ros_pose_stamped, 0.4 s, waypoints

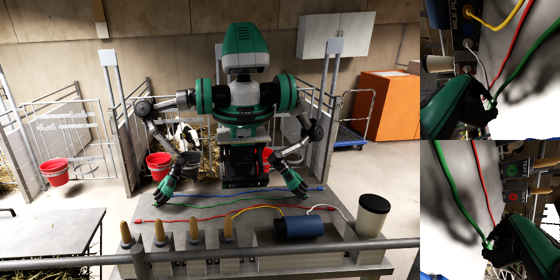R 313 -445 30, 1 -67 -75, 100 2 -1, 3, tips 15 34 124, 16 60 126, 7 44 69, -10 40 61, -21 40 55. L 306 245 29, 3 68 -73, -100 4 0, 3, tips 15 -35 124, 15 -63 125, 7 -43 68, -10 -41 60, -21 -40 55. Base. Camera 1268 -178 771, -91 -1 -41, 2 100 -5
right_pose: {position: {x: 0.3130, y: -0.4447, z: 0.0300}, orientation: {x: 0.652, y: 0.670, z: -0.253, w: 0.252}}
right_gripper: {position: 0.0031}
right_thumb: {thumb_x: 0.0150, thumb_y: 0.0337, thumb_z: 0.1241}
right_index: {index_x: 0.0160, index_y: 0.0598, index_z: 0.1260}
right_middle: {middle_x: 0.0067, middle_y: 0.0439, middle_z: 0.0694}
right_ring: {ring_x: -0.0100, ring_y: 0.0398, ring_z: 0.0612}
right_little: {little_x: -0.0209, little_y: 0.0399, little_z: 0.0553}
left_pose: {position: {x: 0.3063, y: 0.2449, z: 0.0292}, orientation: {x: -0.645, y: 0.672, z: 0.253, w: 0.262}}
left_gripper: {position: 0.0030}
left_thumb: {thumb_x: 0.0150, thumb_y: -0.0349, thumb_z: 0.1240}
left_index: {index_x: 0.0152, index_y: -0.0625, index_z: 0.1252}
left_middle: {middle_x: 0.0069, middle_y: -0.0434, middle_z: 0.0678}
left_ring: {ring_x: -0.0101, ring_y: -0.0405, ring_z: 0.0604}
left_little: {little_x: -0.0213, little_y: -0.0400, little_z: 0.0548}
base: {forward: 0.0000, left: 0.0000, turn_left: 0.000}

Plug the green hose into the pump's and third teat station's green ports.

right_pose: {position: {x: 0.3434, y: -0.4310, z: 0.0735}, orientation: {x: 0.553, y: 0.758, z: -0.266, w: 0.221}}
right_gripper: {position: 0.0000}
right_thumb: {thumb_x: 0.0169, thumb_y: 0.0466, thumb_z: 0.1202}
right_index: {index_x: 0.0180, index_y: 0.0438, index_z: 0.1210}
right_middle: {middle_x: 0.0067, middle_y: 0.0439, middle_z: 0.0646}
right_ring: {ring_x: -0.0099, ring_y: 0.0409, ring_z: 0.0567}
right_little: {little_x: -0.0209, little_y: 0.0402, little_z: 0.0520}
left_pose: {position: {x: 0.3460, y: 0.2086, z: 0.0803}, orientation: {x: -0.561, y: 0.739, z: 0.234, w: 0.288}}
left_gripper: {position: 0.0000}
left_thumb: {thumb_x: 0.0160, thumb_y: -0.0471, thumb_z: 0.1199}
left_index: {index_x: 0.0169, index_y: -0.0495, index_z: 0.1212}
left_middle: {middle_x: 0.0069, middle_y: -0.0444, middle_z: 0.0629}
left_ring: {ring_x: -0.0101, ring_y: -0.0415, ring_z: 0.0574}
left_little: {little_x: -0.0215, little_y: -0.0412, little_z: 0.0515}
base: {forward: 0.0001, left: -0.0001, turn_left: 0.000}
